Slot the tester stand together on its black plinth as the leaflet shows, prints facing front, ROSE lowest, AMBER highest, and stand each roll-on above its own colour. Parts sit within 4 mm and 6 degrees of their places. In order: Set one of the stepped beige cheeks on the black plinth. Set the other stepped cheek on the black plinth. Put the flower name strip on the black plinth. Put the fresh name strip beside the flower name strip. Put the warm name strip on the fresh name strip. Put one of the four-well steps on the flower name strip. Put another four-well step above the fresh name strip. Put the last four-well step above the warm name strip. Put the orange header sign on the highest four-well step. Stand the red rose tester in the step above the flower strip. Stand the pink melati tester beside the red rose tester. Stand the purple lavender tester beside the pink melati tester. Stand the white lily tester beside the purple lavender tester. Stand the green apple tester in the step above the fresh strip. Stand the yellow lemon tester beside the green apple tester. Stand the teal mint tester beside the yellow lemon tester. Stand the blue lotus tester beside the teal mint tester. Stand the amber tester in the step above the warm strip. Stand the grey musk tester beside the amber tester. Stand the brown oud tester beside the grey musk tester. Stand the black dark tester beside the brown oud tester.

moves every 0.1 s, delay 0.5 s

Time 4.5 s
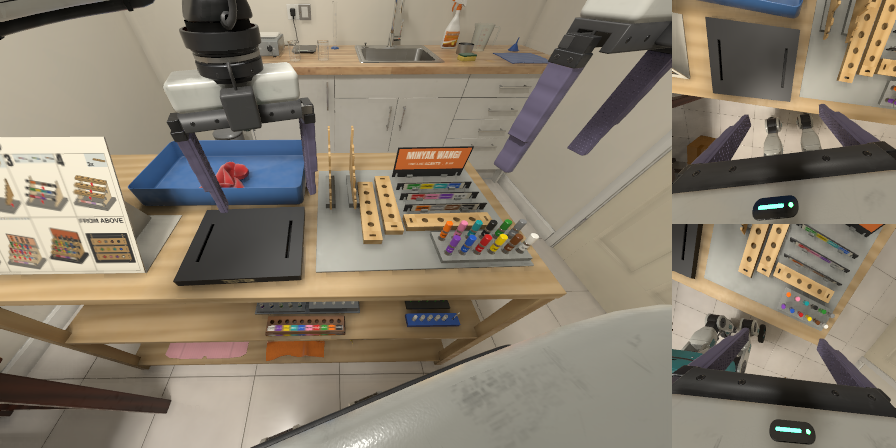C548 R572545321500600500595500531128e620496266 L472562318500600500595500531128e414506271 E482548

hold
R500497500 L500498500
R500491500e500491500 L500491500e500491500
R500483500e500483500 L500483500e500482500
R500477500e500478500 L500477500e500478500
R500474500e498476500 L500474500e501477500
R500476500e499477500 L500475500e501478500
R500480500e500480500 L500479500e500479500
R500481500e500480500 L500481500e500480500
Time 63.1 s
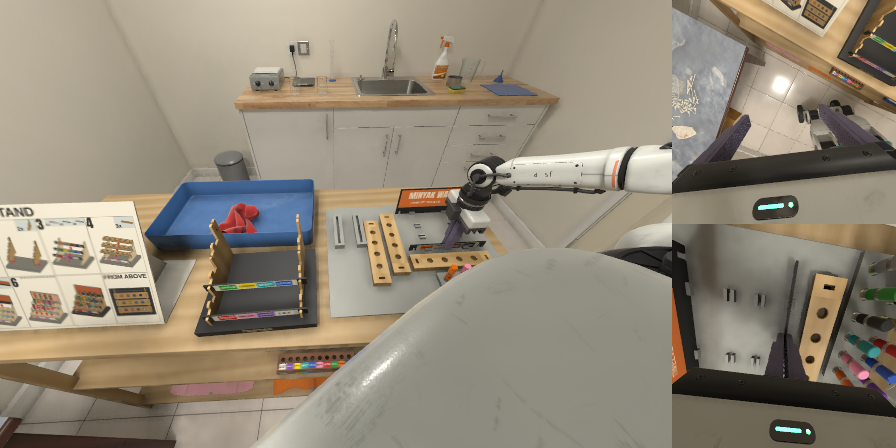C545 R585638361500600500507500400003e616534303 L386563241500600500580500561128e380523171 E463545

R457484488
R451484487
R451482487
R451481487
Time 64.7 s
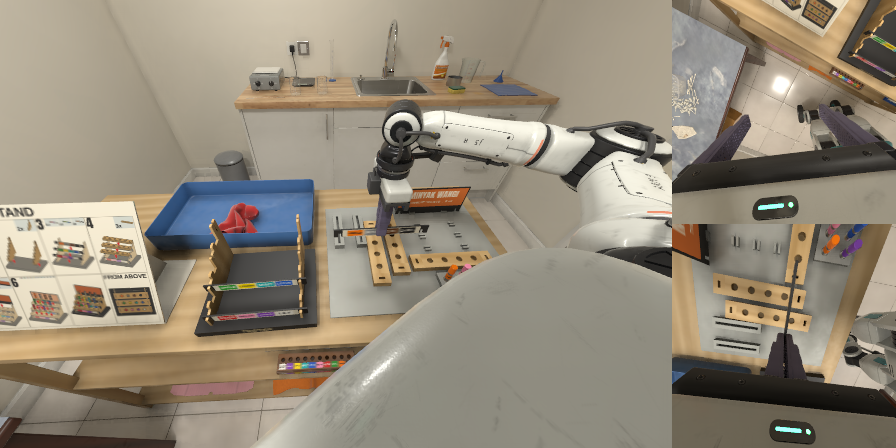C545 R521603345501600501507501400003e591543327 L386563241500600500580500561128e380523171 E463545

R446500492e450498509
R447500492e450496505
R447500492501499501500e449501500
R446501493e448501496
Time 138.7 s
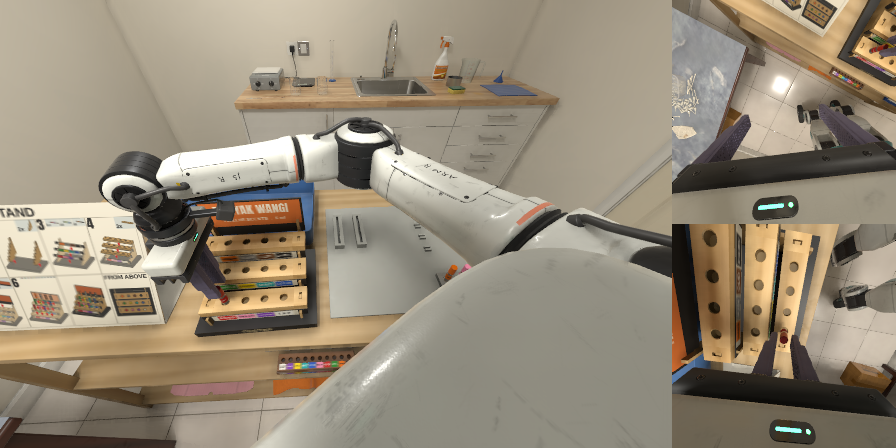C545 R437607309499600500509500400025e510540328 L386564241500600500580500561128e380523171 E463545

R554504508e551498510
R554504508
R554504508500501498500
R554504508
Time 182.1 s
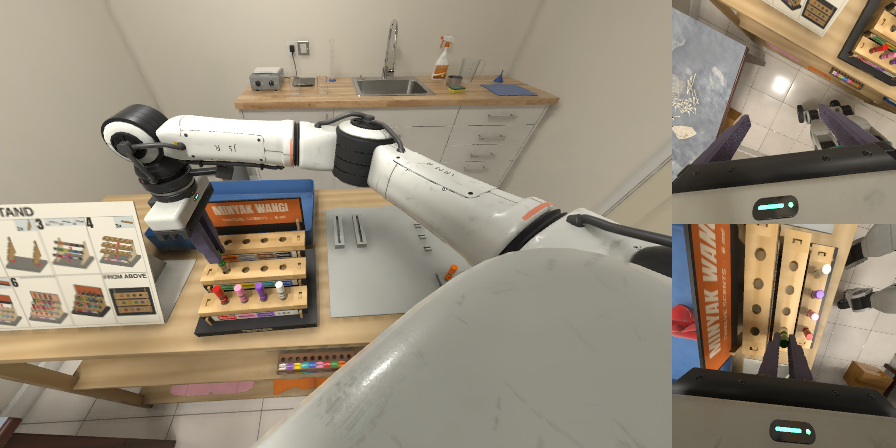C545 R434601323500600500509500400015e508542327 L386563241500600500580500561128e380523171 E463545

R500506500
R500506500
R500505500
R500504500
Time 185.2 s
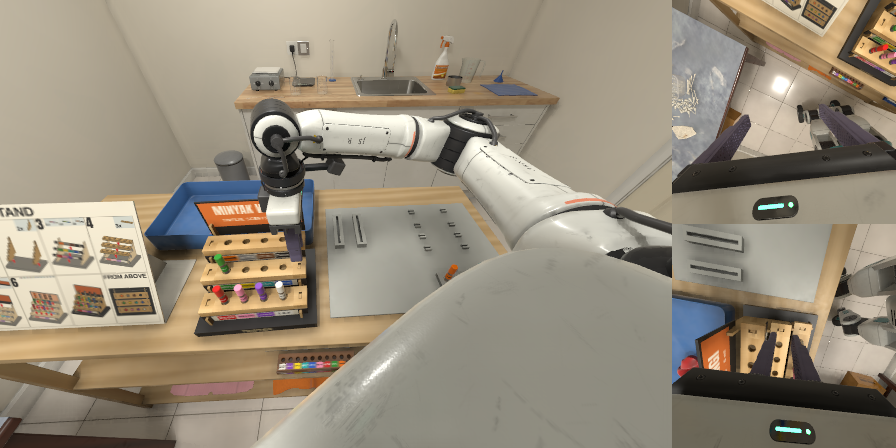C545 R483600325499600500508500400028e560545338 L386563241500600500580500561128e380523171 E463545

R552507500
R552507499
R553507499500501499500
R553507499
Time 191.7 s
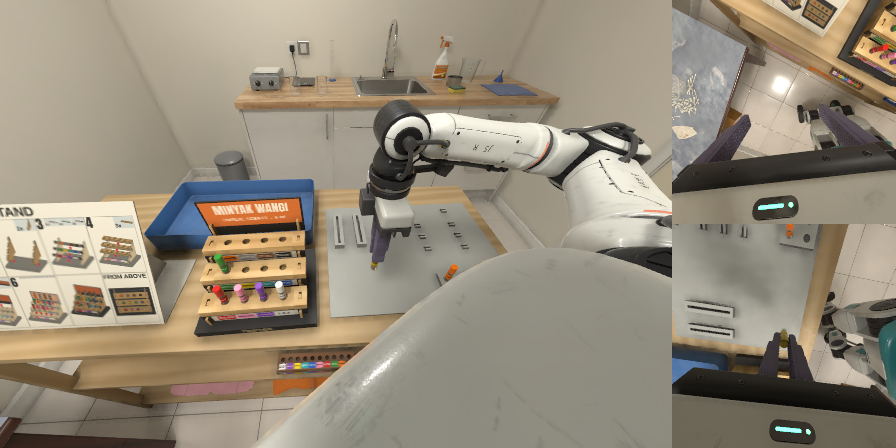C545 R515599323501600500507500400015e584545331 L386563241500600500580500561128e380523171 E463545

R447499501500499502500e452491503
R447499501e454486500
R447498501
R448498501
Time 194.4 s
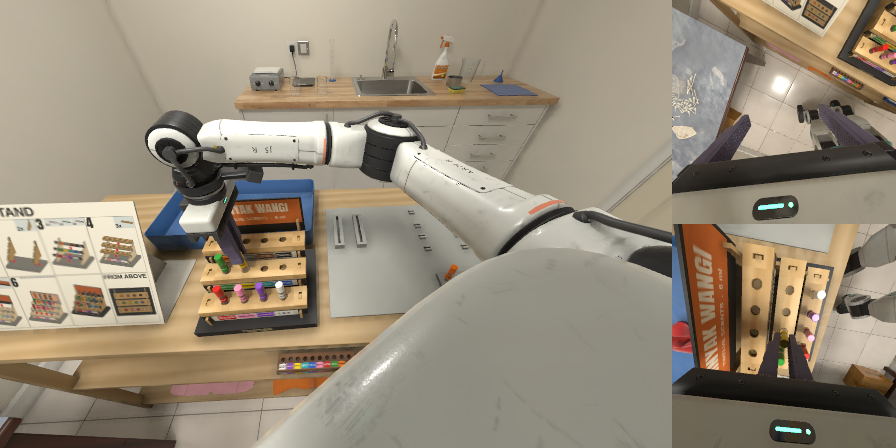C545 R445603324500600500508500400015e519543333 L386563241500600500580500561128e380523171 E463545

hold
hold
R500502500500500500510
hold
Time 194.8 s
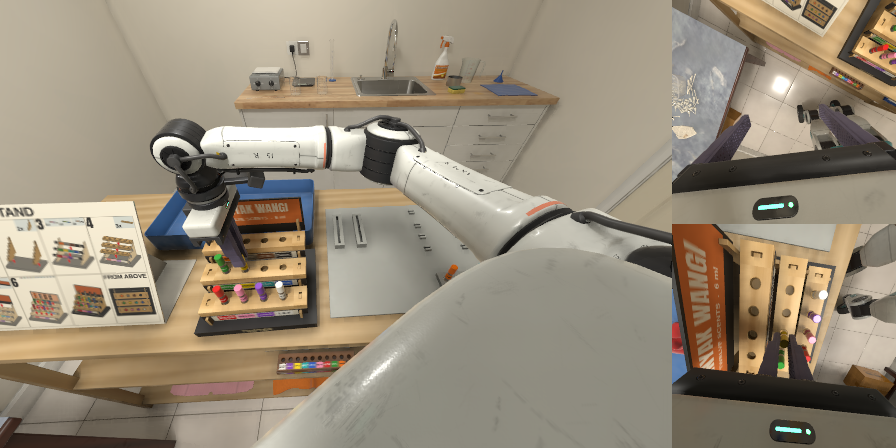C545 R445606324500600500508500400015e519545333 L386563241500600500580500561128e380523171 E463545

hold
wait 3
R500494500
R500485500
R502478500
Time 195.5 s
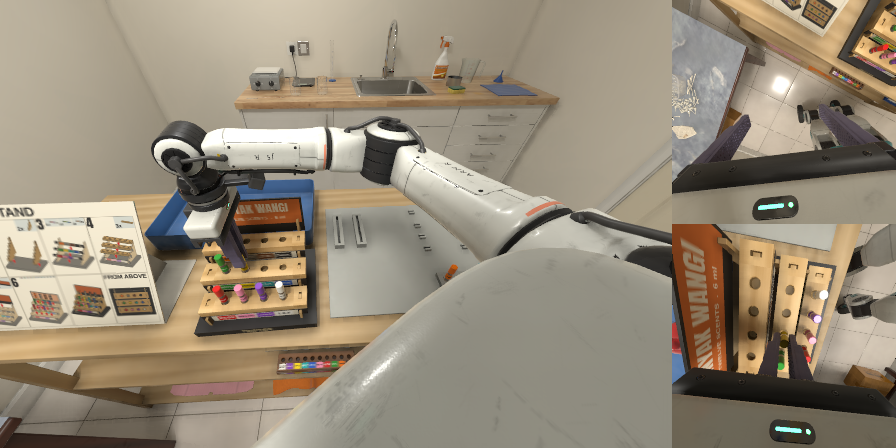C545 R445606324500600500508500400025e519545333 L386563241500600500580500561128e380523171 E463545

R506474500
R516479501
R530491502
R542502503
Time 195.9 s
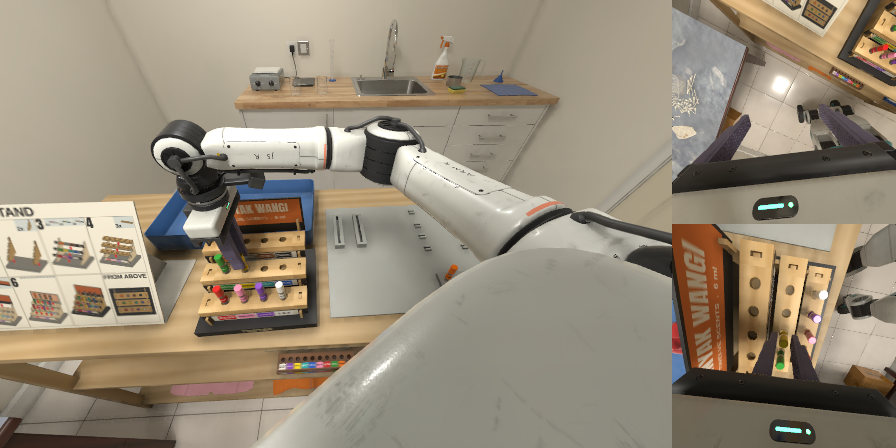C545 R445603324500600500508500400025e519543333 L386563241500600500580500561128e380523171 E463545

R549506503
R552507503499500500503
R553508503
R553508503
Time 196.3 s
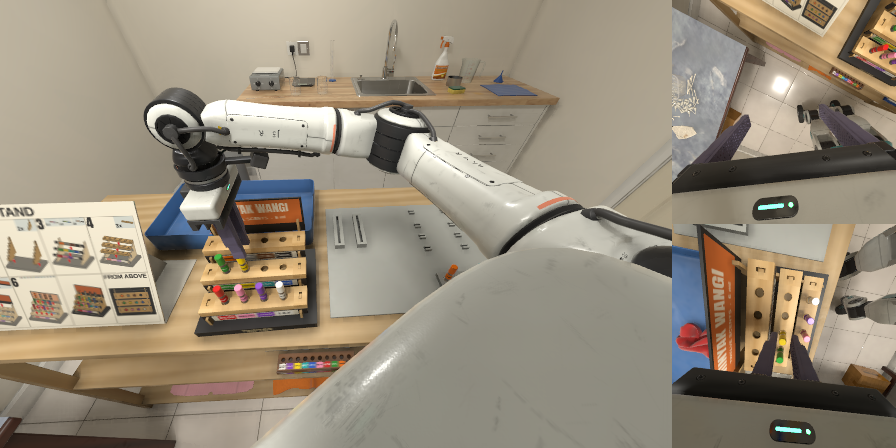C545 R452595324500600501508501400025e526540335 L386563241500600500580500561128e380523171 E463545

R554508502
R554507502
R554507503
R553507503
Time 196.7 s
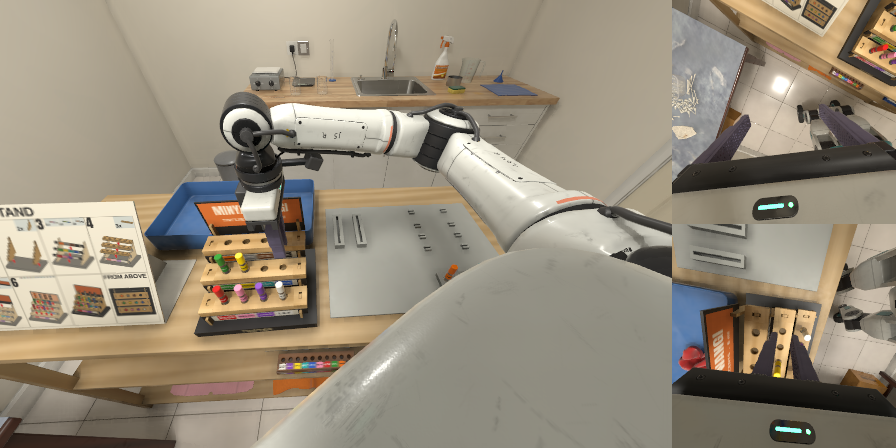C545 R474598326499600500508501400028e548543339 L386563241500600500580500561128e380523171 E463545

R553507503
R553507503500501499500
R553507503
R553507503
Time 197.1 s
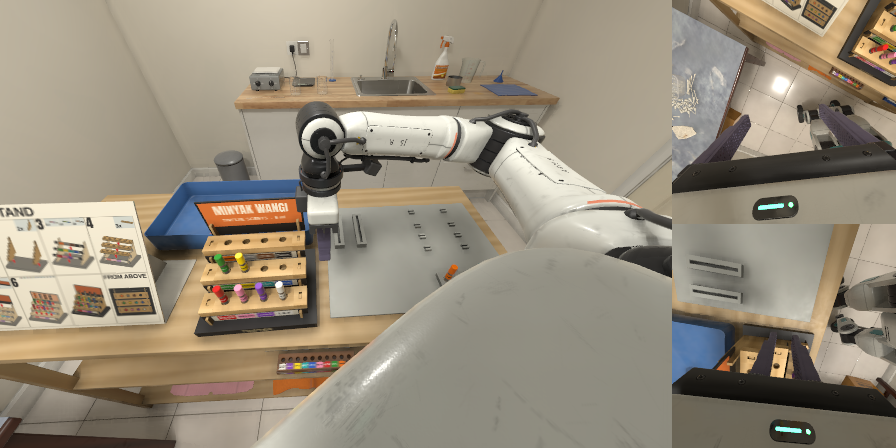C545 R498601327499600500508500400028e573544335 L386563241500600500580500561128e380523171 E463545

R553507503
R553506503
R553506503
R553507503e528486453
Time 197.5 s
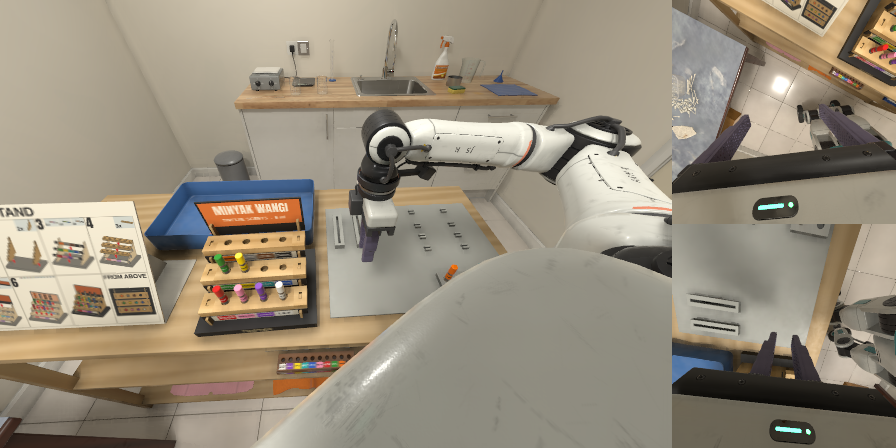C545 R521604329499600500507500400028e597541323 L386563241500600500580500561128e380523171 E463545

R553507503e523488453
R553506503e518490454
R553506503e514491457
R553506503500501499500
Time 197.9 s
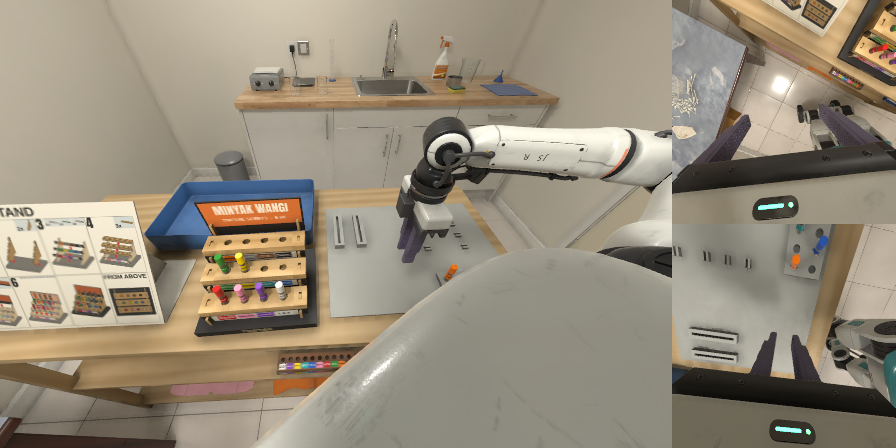C545 R545607330499600500507500400028e615535303 L386563241500600500580500561128e380523171 E463545

R553506503
R549508502
R541509503
R529512502
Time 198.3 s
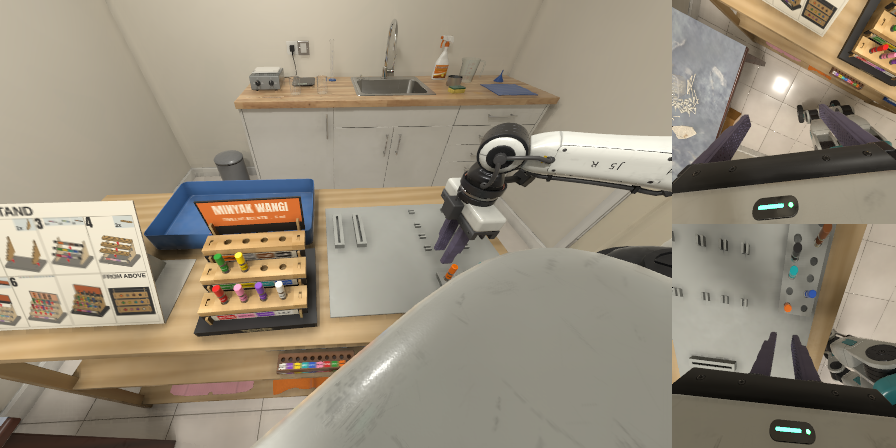C545 R568610331499600500507500400028e624530283 L386563241500600500580500561128e380523171 E463545

R515517501e501502497
R505515501e500504503
R500508501
hold
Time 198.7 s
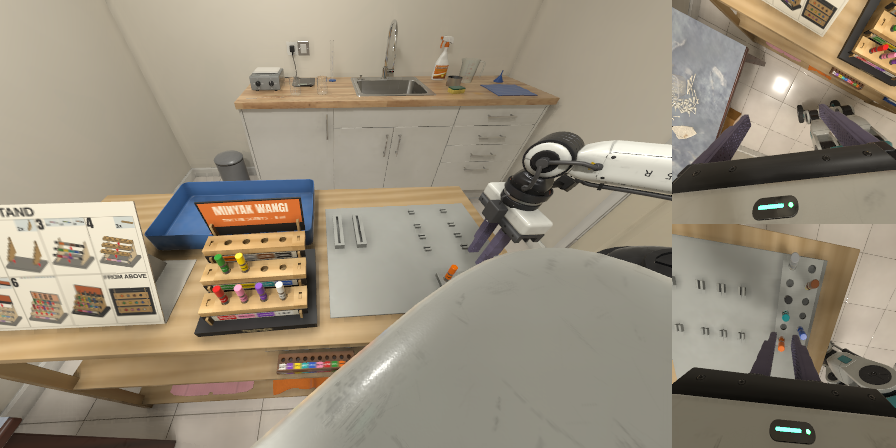C545 R589614333500600500506500400028e626526270 L386563241500600500580500561128e380523171 E463545

hold
hold
hold
hold
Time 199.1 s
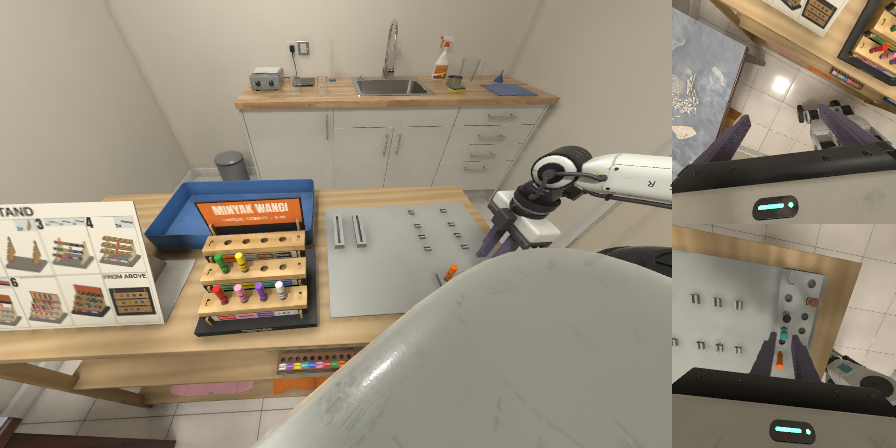C545 R593619333500600500506500400028e626527270 L386563241500600500580500561128e380523171 E463545

hold
R500506500
R500513500
R501517500
R500517500
R500512500
R500507500
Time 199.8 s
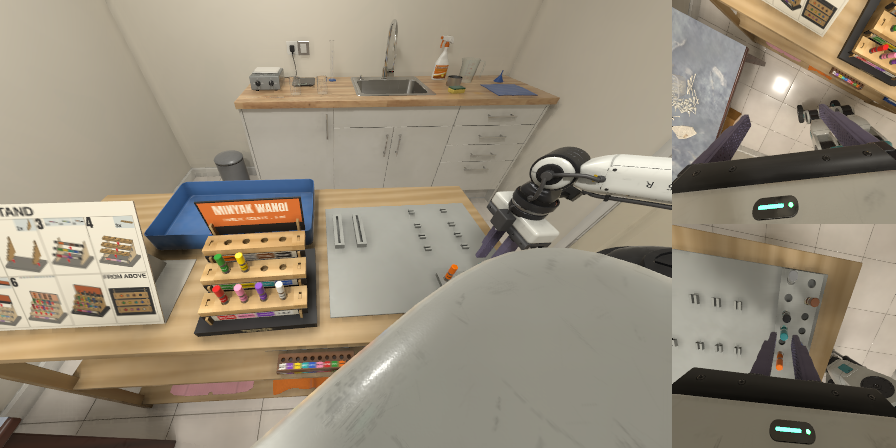C545 R593620333500600500506500400028e626527271 L386563241500600500580500561128e380523171 E463545

hold
hold
R500500499500500500472
hold
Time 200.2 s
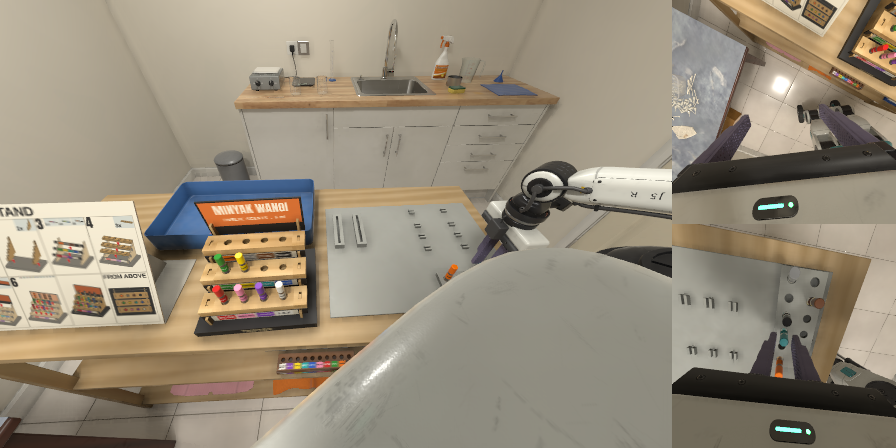C545 R593627333500600500506500400028e626527273 L386563241500600500580500561128e380523171 E463545

R500500500
hold
hold
hold
R500498500
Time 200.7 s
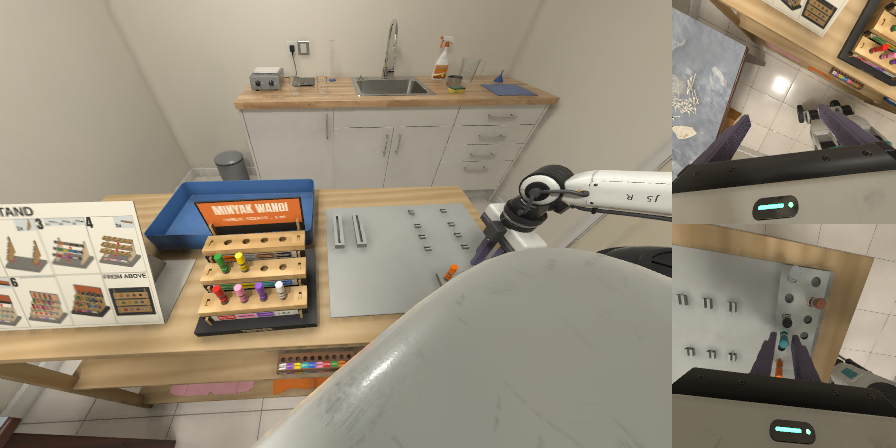C545 R593627333500600500506500400028e626527274 L386563241500600500580500561128e380523171 E463545

R500490500
R499480499e501501492
R494469499
R487462499
R474463496
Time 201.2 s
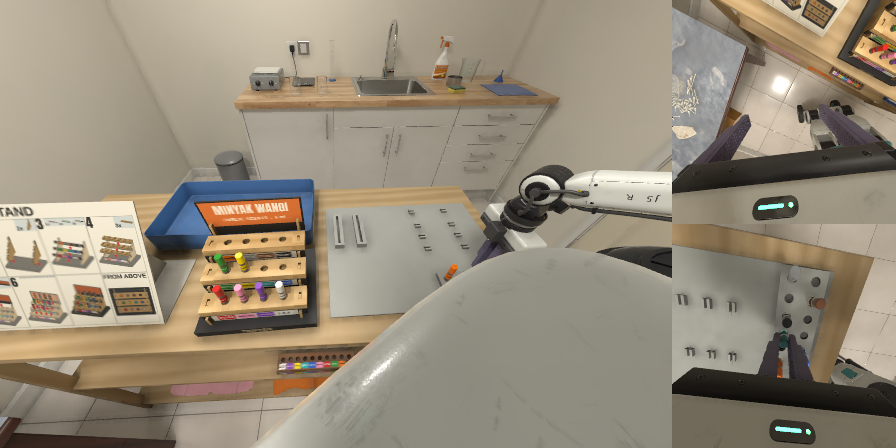C545 R593627333500600500506500400015e626527274 L386563241500600500580500561128e380523171 E463545

R461468494
R453477494499499500500e497506524
R450485494e495509532
R447491494e492510539
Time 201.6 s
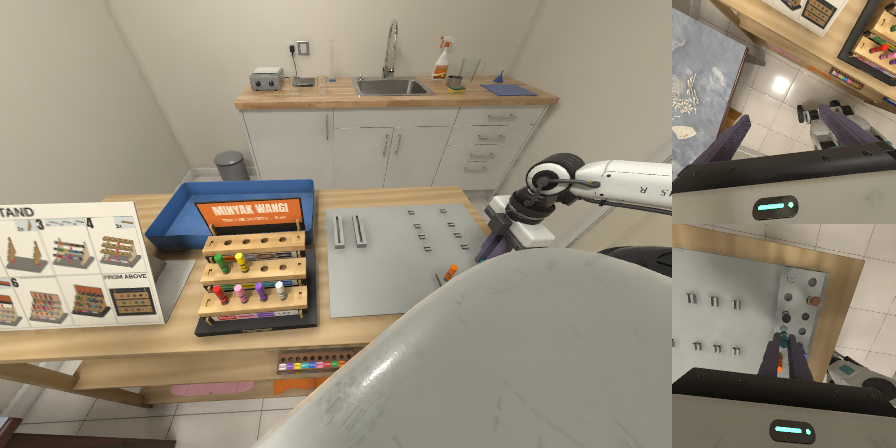C545 R591617333500600500506500400015e626527270 L386563241500600500580500561128e380523171 E463545

R446495494
R446496495
R447496495
R447496495
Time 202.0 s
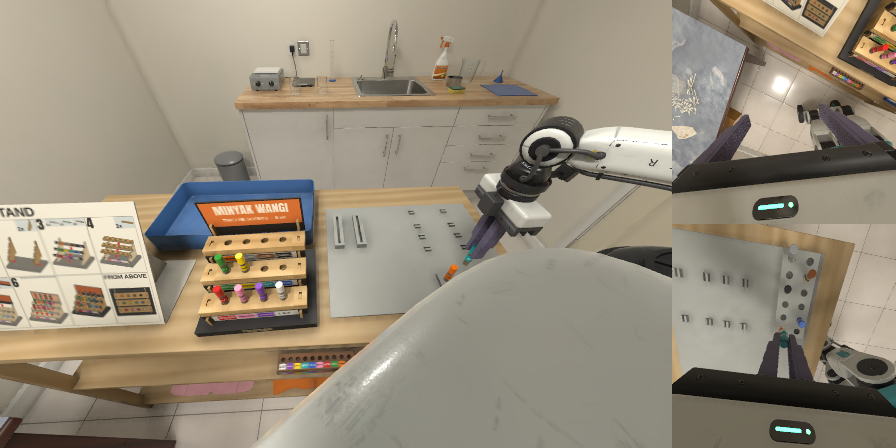C545 R574604330501600500507500400015e625528279 L386563241500600500580500561128e380523171 E463545

R447496496
R447496497
R446495497
R446496497e449512540
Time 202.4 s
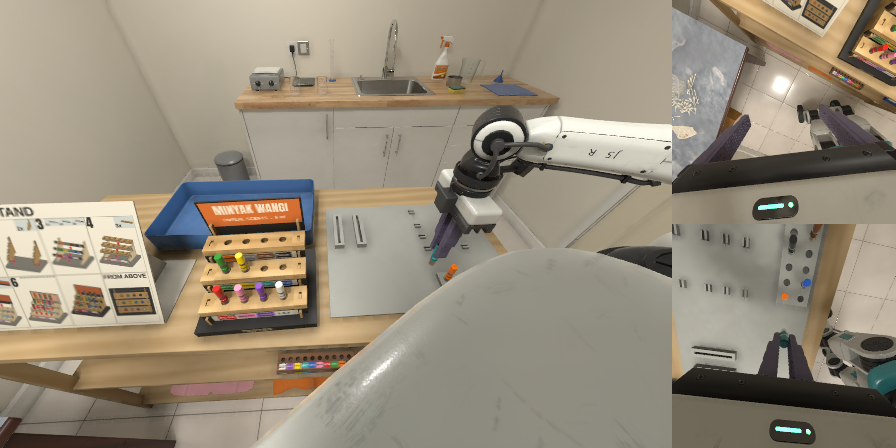C545 R550602328501600500507500400015e617533300 L386563241500600500580500561128e380523171 E463545

R447496498501499501500e445507534
R447496498
R447495498
R446495499
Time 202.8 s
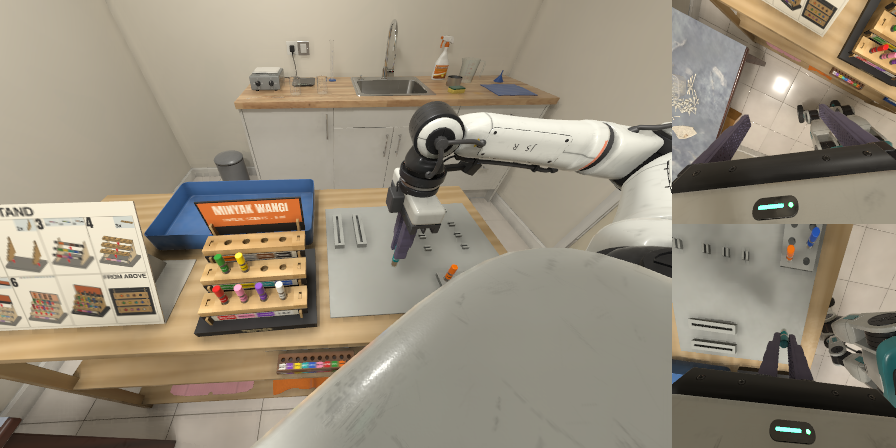C545 R527600326501600499507499400015e598541322 L386563241500600500580500561128e380523171 E463545

R446497499
R446498500
R446498500
R447497500500499501500e449492499
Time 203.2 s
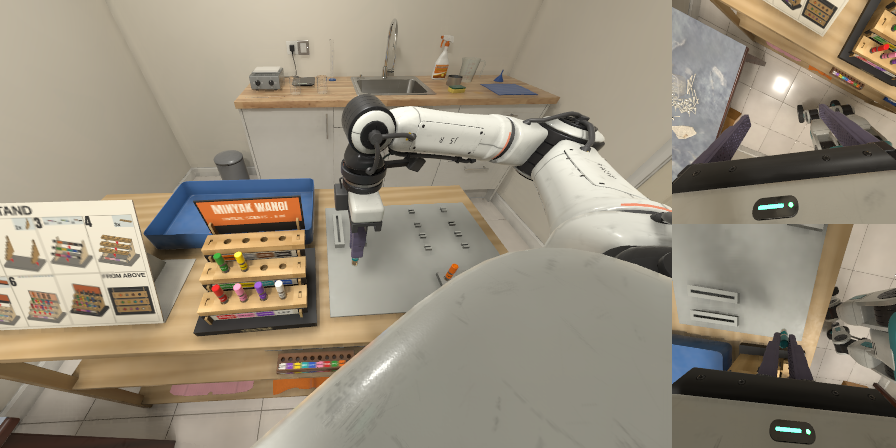C545 R504597325500600500508500400015e573543335 L386562241500600500580500561128e380523171 E463545

R450496501e455483497
R457498502
R467502502
R481508502
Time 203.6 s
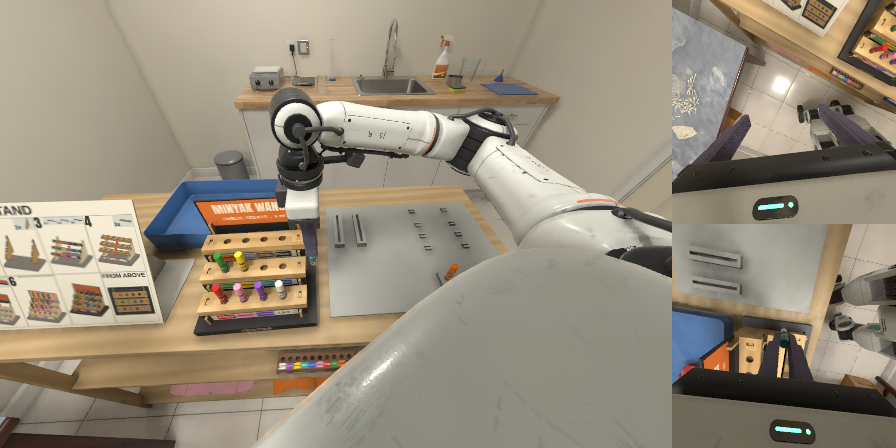C545 R480596324501600500508500400015e548544339 L386562241500600500580500561128e380523171 E463545

R492514501
R498511501
R499505501
hold
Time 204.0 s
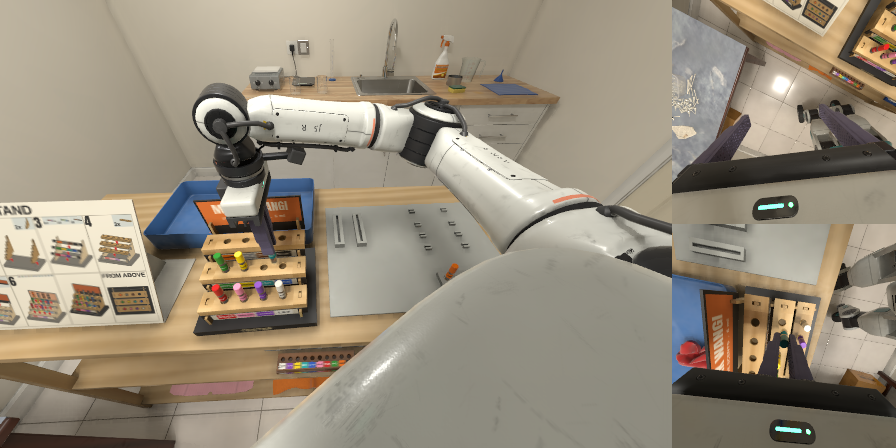C545 R460594324501600500509500400015e531539337 L386562241500600500580500561128e380523171 E463545

hold
hold
hold
hold
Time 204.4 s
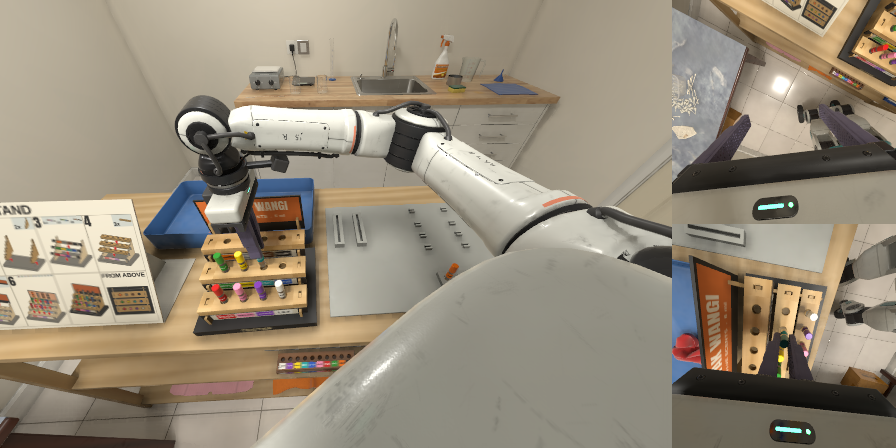C545 R456599325500600500509500400015e530541336 L386562241500600500580500561128e380523171 E463545

R500501500
R500503500
R500504500
R500505500
R500506500
R500506500
R500505500
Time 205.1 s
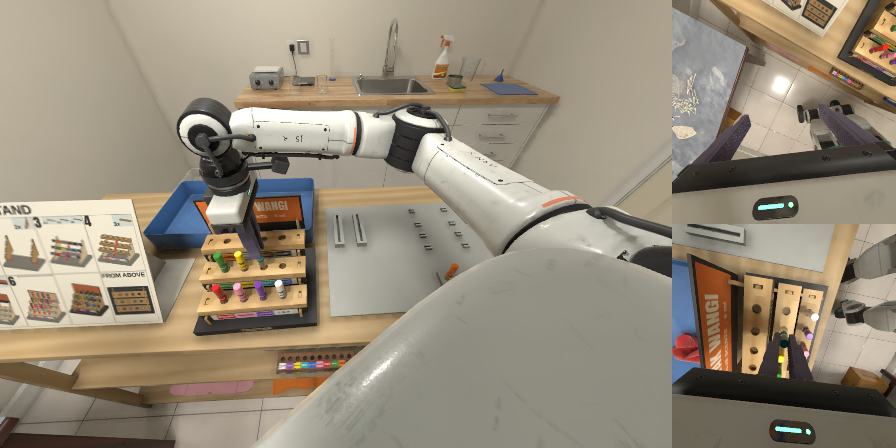C545 R456599325500600500509500400015e530541336 L386562241500600500580500561128e380523171 E463545

R500505500
R500505500
R500506500
R500504500
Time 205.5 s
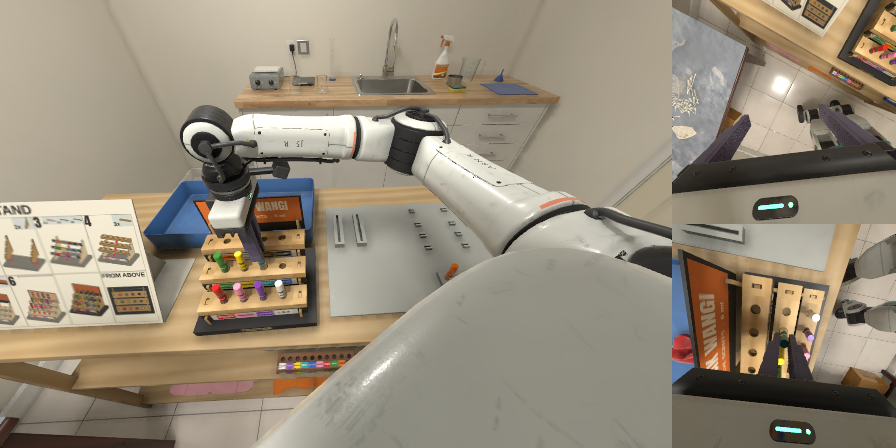C545 R456602325500600500509500400015e530542336 L386562241500600500580500561128e380523171 E463545

R500502500
hold
hold
R500501500500500500510
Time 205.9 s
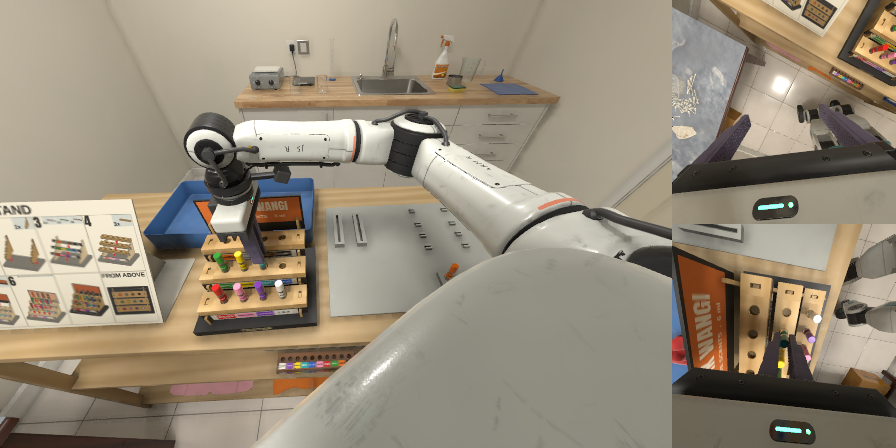C545 R456604325500600500509500400015e530544336 L386562241500600500580500561128e380523171 E463545

hold
hold
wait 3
R500494500
R500485500
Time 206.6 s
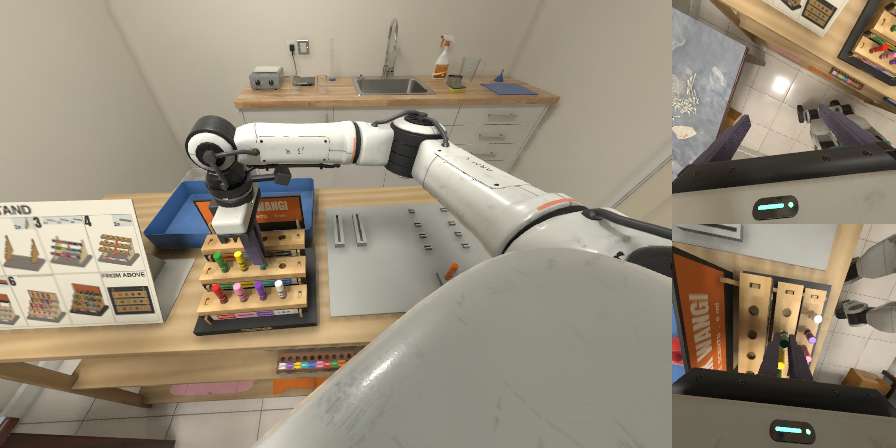C545 R456605325500600500509500400024e530544336 L386562241500600500580500561128e380523171 E463545

R502477501
R506474501
R517482501
R532495502
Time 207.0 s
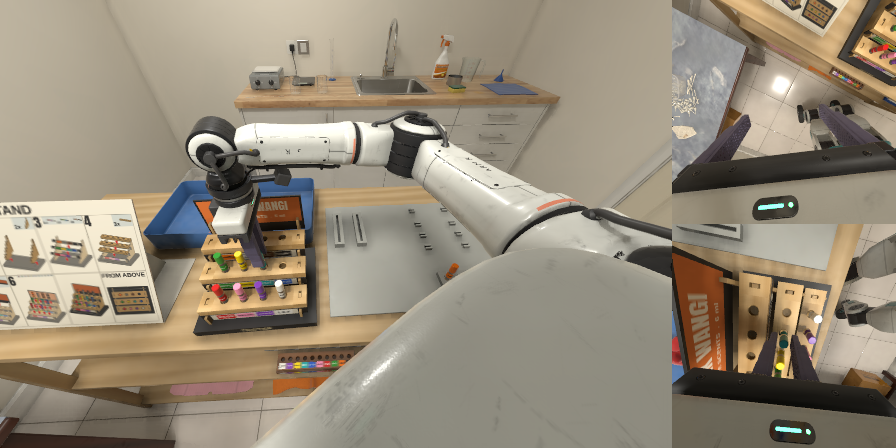C545 R456604325500600500509500400025e530543336 L386562241500600500580500561128e380523171 E463545

R544505504500501499503
R551509504
R553510502
R554510501
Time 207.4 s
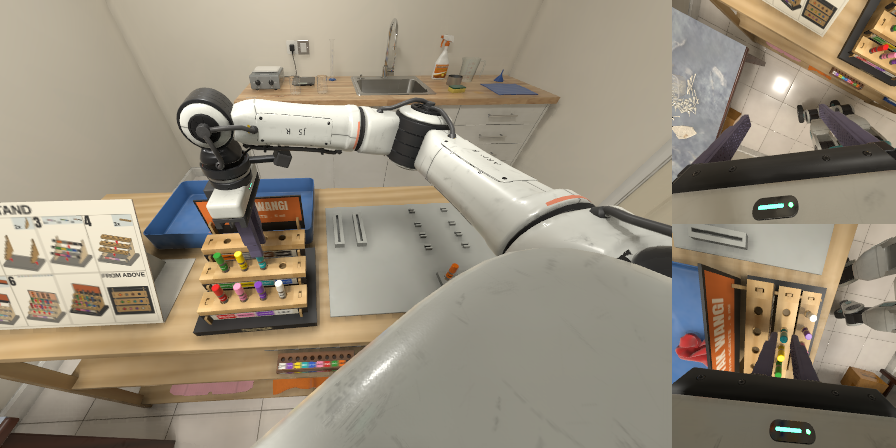C545 R459594325500600500509500400025e533539337 L386562241500600500580500561128e380523171 E463545

R555509500
R555509499
R555509498
R555509498
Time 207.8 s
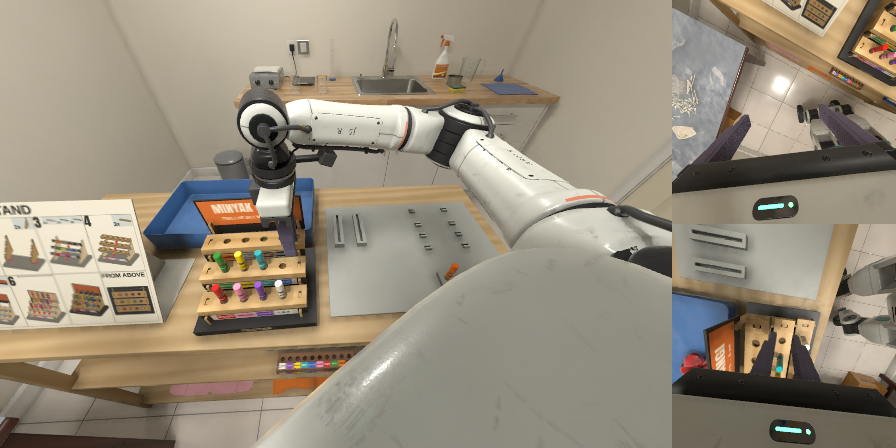C545 R480598327500600501508501400028e554541339 L386562241500600500580500561128e380523171 E463545

R555509498
R555509497
R554508497
R554508497
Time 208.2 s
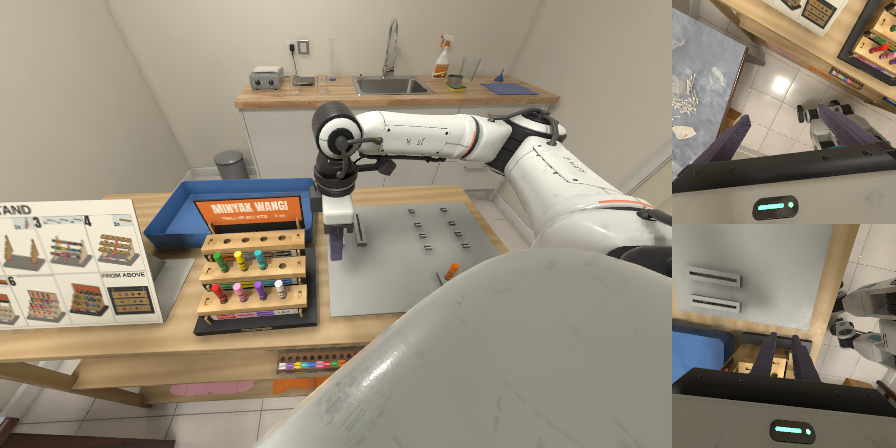C545 R504601327500600501508501400028e579542333 L386562241500600500580500561128e380523171 E463545

R555509496500501500500
R555509496e538486443
R555508496
R554507496
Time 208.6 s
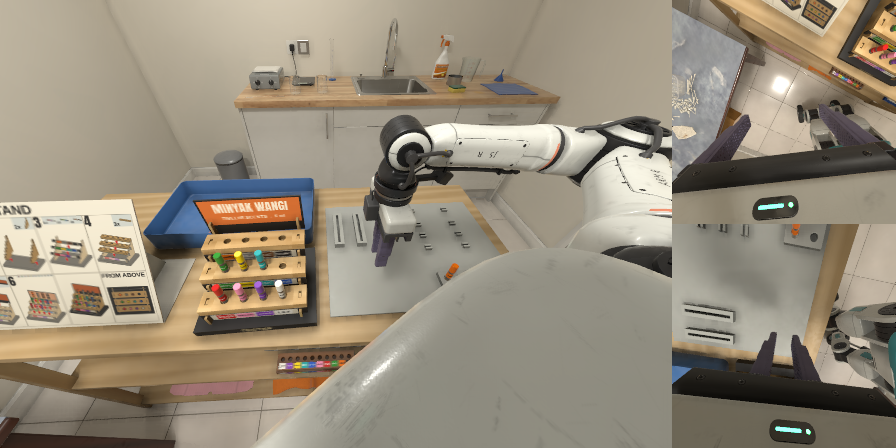C545 R528605326500600500508500400028e603539318 L386562241500600500580500561128e380523171 E463545

R555506495
R554504495
R550505495e506493453
R543506496
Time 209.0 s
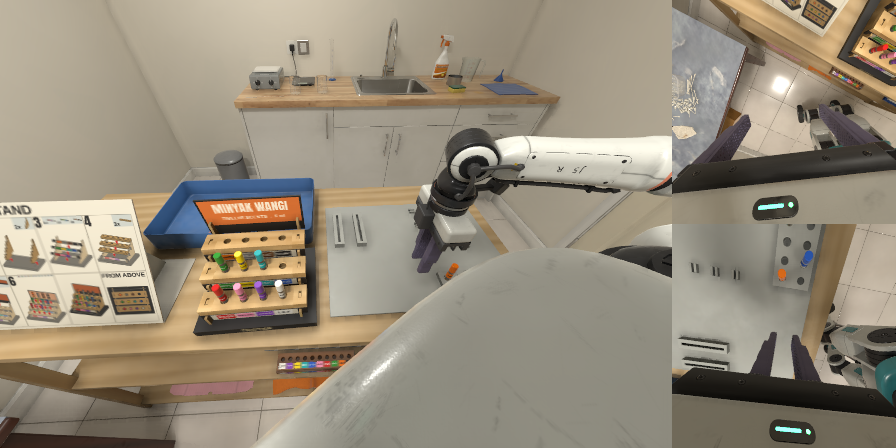C545 R552609324499600501507501400028e621533293 L386562241500600500580500561128e380523171 E463545

R531510498
R517515499
R506515500
R501508500500501499500
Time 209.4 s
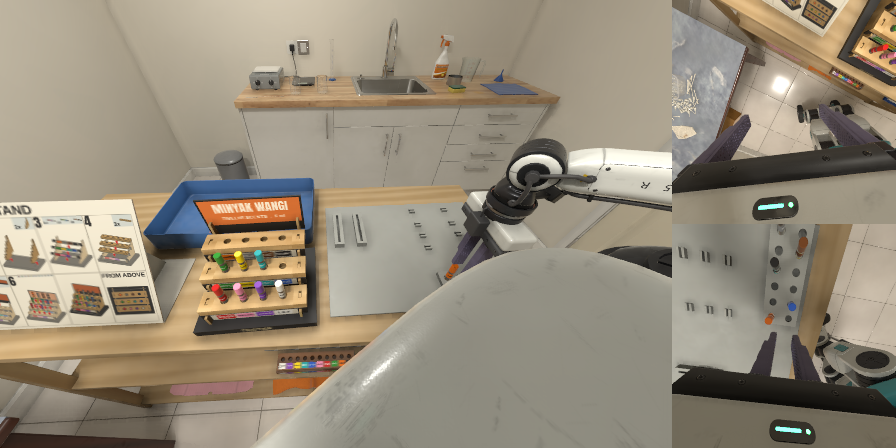C545 R576612322499600500507500400028e627527268 L386562241500600500580500561128e380523171 E463545

R500502500
hold
R500500500
hold
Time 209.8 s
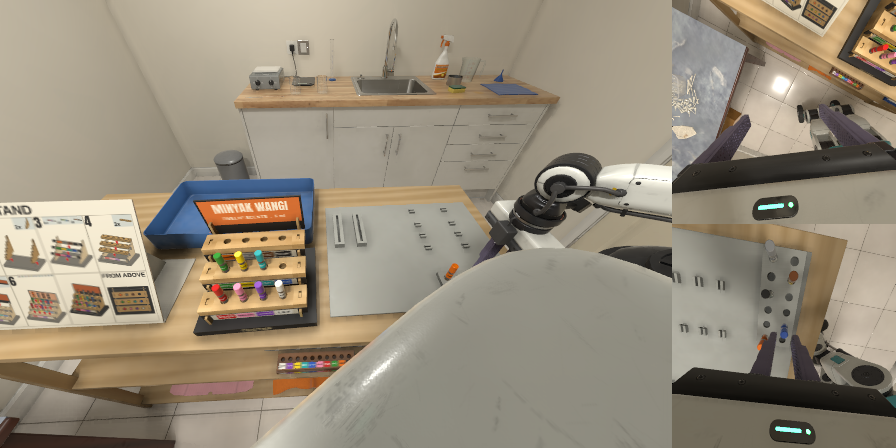C545 R585617321499600500507500400028e627526263 L386562241500600500580500561128e380523171 E463545

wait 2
R500506500
R500513500
R500517500499499500500
R500517500
R500513500e501503504
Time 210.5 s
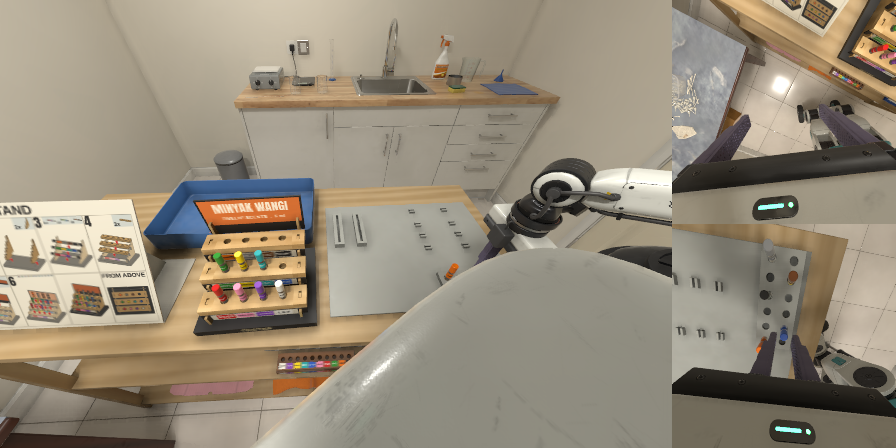C545 R585618321500600500506500400028e627526263 L386562241500600500580500561128e380523171 E463545

R500507499e500503502
R500503500e500501501
Re500502500
hold
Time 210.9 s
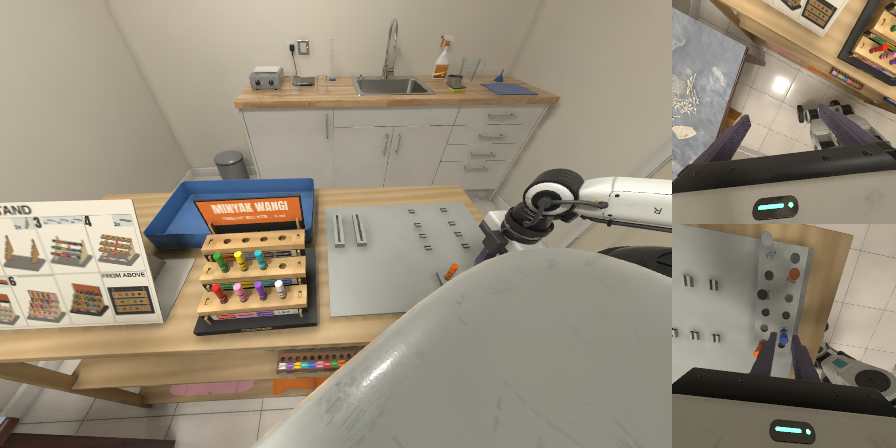C545 R585624321500600499507499400028e627527267 L386562241500600500580500561128e380523171 E463545

R500499500500500500472
hold
hold
hold
